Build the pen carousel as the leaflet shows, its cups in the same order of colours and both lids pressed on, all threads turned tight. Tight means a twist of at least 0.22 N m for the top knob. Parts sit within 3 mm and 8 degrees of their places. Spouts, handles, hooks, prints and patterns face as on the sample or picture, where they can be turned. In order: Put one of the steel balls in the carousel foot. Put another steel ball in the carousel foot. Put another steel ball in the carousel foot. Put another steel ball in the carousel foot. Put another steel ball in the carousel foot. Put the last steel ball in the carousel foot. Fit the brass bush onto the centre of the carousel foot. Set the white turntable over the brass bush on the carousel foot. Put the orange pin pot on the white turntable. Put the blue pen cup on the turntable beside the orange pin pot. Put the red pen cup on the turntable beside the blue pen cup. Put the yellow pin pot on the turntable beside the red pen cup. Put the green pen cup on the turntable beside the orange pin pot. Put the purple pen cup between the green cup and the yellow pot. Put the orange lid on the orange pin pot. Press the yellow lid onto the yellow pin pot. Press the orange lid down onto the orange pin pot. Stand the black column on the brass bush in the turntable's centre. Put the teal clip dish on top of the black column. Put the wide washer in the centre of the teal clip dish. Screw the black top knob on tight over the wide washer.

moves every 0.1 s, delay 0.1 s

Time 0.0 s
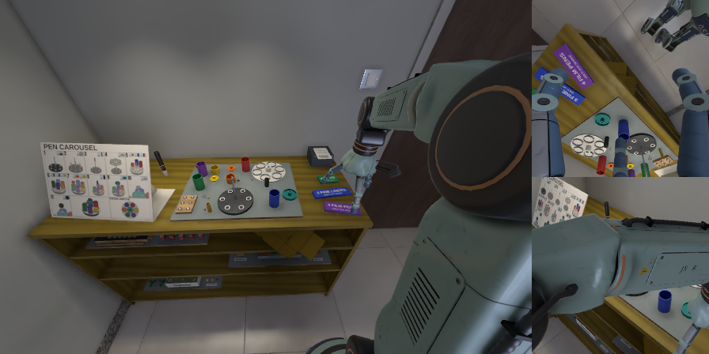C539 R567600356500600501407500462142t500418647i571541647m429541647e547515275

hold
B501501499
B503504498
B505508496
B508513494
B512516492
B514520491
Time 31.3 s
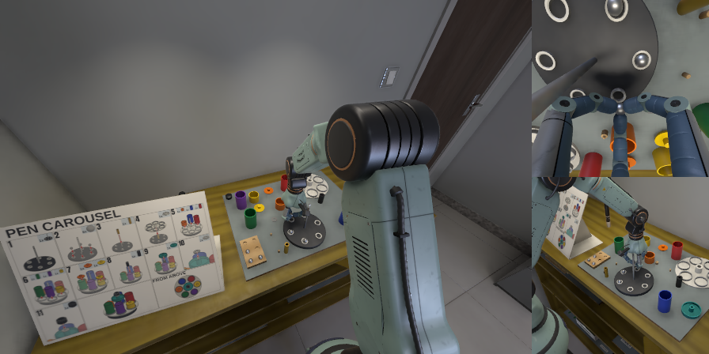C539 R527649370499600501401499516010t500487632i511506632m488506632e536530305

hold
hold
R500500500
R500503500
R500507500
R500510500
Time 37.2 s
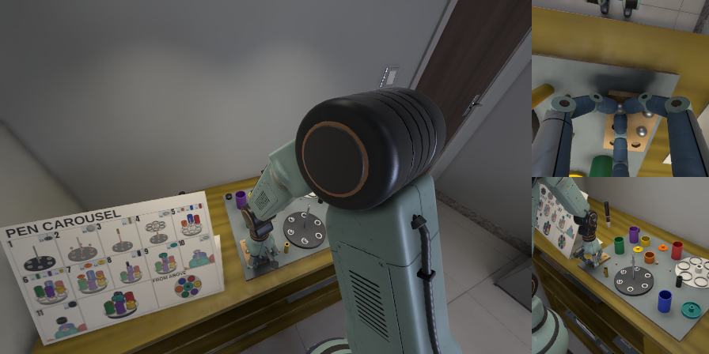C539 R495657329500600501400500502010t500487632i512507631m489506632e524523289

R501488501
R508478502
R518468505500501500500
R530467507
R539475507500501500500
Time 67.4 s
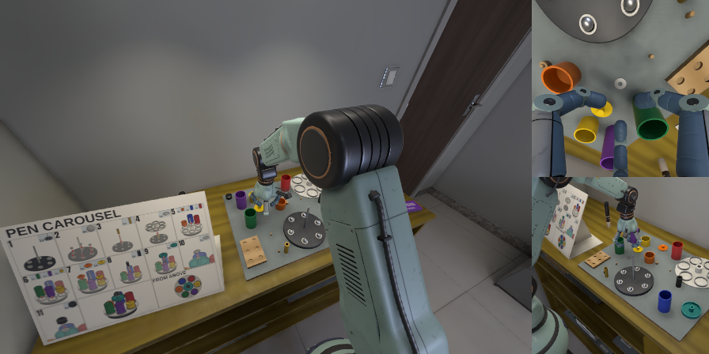C539 R500640373500600501414500449040t500472632i524514632m476514632e527531304

hold
Rt500498502i502501502m497501502
Rt500489509i512507510m488507510
Rt500470515i529516516m471517516
Rt500459512i538522512m463522512
Rt500463505i533519504m467519504
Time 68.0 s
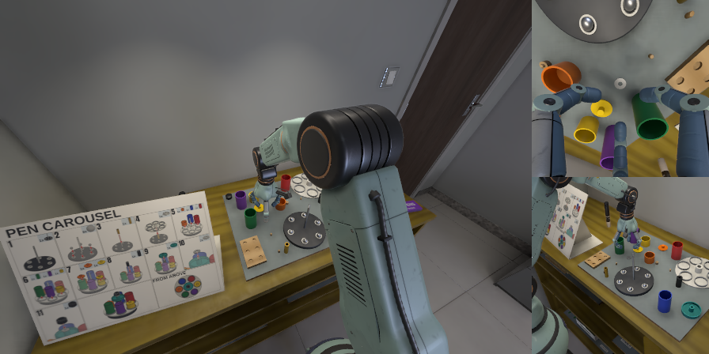C539 R500640373500600501414500449069t500458643i537522644m463521643e527531304

Ri519511498
Rt500488498i508505498m491505498
hold
hold
R500497500t500512500i490494500m510494500
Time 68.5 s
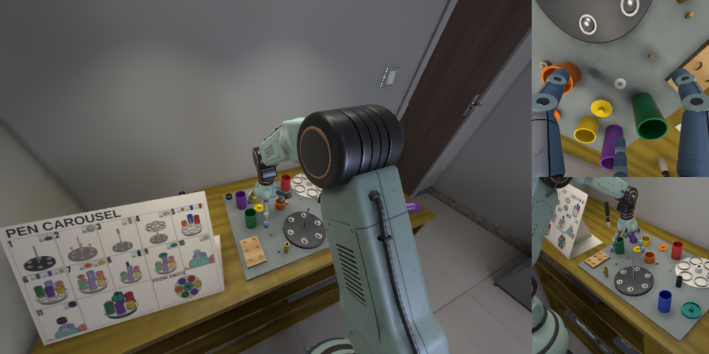C539 R500640373500600501414500449142t500419647i570541647m430541647e527531304

R500493500t500513500
R500489499t500511499i492495499m509495499
R502486496t500506499i492495499m508495499
R504486492t500505500i491495500m509495500
R506488488t500505500i490494500m510494500
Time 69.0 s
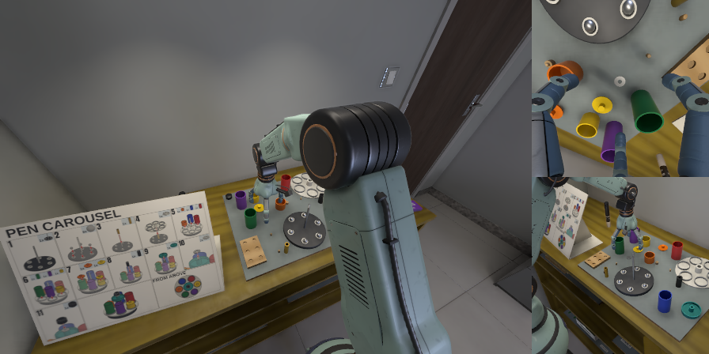C539 R501636372500600501414500449118t500433647i558534647m442533647e527530302

R508492486t500506500i490494500m510494500
R508493485t500507500i491495500m510494500
R508495485t500508500i490494500m510494500
R508496484t500508500i490494500m510494500
R508497484t500508500i490494500m510494500
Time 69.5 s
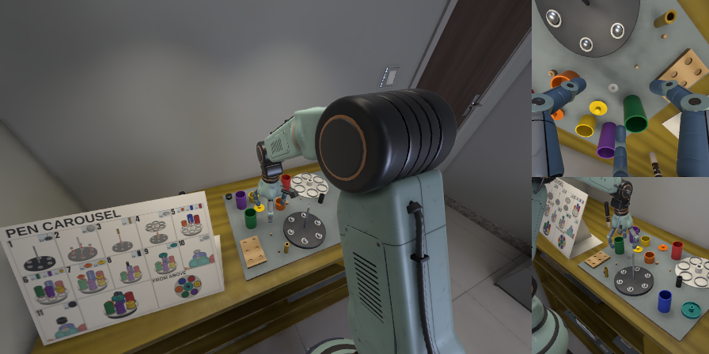C539 R505631364500600501414500449085t500444647i542524647m459524647e531523293

R509498484t500508500i490494500m511494500
R509499484t500510500i489494500m511494500
R508499484t500512500i489494500m511494500
R508500484t500512500i489494500m511494500
R508501484t500512500i495497500m505497500
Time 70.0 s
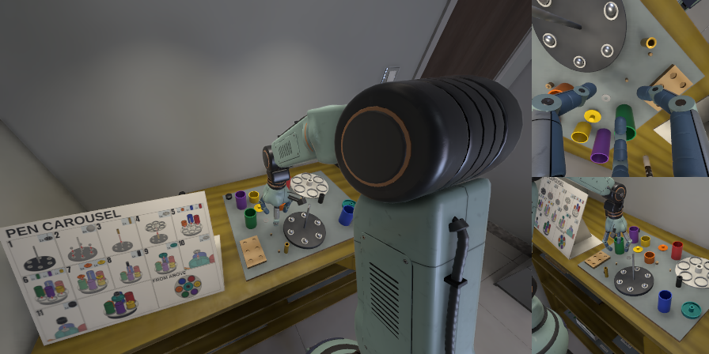C539 R509630356500600501414500449054t500458647i528516647m473516647e534520287

R509502484t500512500i495497500m505497500
R509502484t500512500i496498500
R509502484t500502499i495497498m505497498
R508503484t500505498i490494496m510494496
R508505484t500503499i497498499m503498499
